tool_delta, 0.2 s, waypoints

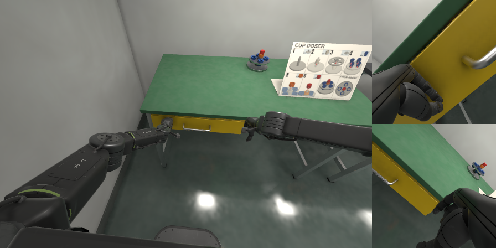R 264 512 374, 0 100 0, 9 0 100, 35, tips 12 6 104, 13 72 106, 5 37 63, -8 33 55, -18 32 50. L -94 696 559, 2 94 35, -8 35 -93, 0, tips 12 -32 104, 16 -41 105, 6 -36 57, -8 -35 51, -18 -34 46. Base. Head 5 50. Camera 1445, 0 77 64, 100 0 0

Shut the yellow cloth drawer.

R500500500500500500501t500500500i500500500m499500500r500500499l500500500 L500496502500500500500t500496499i501499500m500499501r500500500l500500500 B500500500
